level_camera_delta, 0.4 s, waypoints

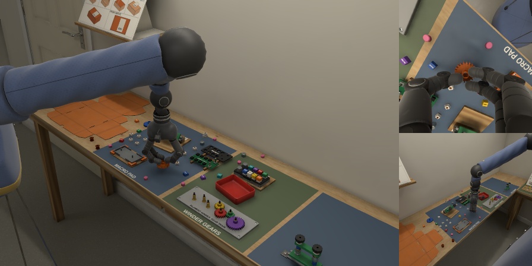R -126 857 1315, 0 100 0, -98 0 19, 6, tips 0 -16 158, 15 14 160, -15 10 159. Base. Camera 1699, 1 49 87, 100 -1 0

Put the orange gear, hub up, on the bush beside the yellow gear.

R592468377500446500498t500501499i500499499m500500500 B500500500
